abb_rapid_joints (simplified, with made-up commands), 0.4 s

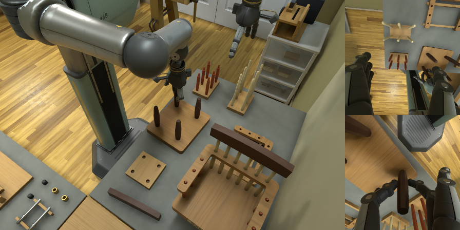R joints 90 -1 -111 109 -70 -7 58, 348 54 93, 0 0 -100, -77 63 0, 17, tips 0 -18 144, 23 84 143, 0 17 146, -23 83 144. L joints 130 37 -126 109 -71 26 -114, 512 226 316, 0 0 -100, 0 -100 0, 126, tips 0 76 145, 23 -74 147, 0 -74 147, -23 -74 147. Torso joints 809. Base. Camera 694 -522 823, -33 52 -79, 84 54 0
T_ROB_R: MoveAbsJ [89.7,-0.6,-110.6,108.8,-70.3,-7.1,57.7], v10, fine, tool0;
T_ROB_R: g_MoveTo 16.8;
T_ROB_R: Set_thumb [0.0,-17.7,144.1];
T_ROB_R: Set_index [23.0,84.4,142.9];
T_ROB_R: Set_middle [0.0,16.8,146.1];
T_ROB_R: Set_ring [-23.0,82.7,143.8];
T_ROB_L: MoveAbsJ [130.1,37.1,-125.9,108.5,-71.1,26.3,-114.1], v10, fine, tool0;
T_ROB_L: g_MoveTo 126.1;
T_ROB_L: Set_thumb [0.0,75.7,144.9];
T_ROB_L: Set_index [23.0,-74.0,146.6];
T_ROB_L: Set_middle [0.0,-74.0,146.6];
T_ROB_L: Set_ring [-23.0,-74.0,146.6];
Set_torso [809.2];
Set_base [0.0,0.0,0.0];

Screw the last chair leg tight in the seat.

T_ROB_R: MoveAbsJ [88.5,-0.8,-110.3,107.9,-71.1,-7.8,105.5], v20, fine, tool0;
T_ROB_R: g_MoveTo 1.8;
T_ROB_R: Set_thumb [0.0,13.5,127.0];
T_ROB_R: Set_index [23.0,88.5,140.0];
T_ROB_R: Set_middle [0.0,-28.5,115.1];
T_ROB_R: Set_ring [-23.0,87.4,141.1];
T_ROB_L: MoveAbsJ [130.4,36.9,-126.6,108.5,-70.4,26.4,-114.1], v10, fine, tool0;
Set_torso [810.9];
Set_base [0.0,0.1,0.0];
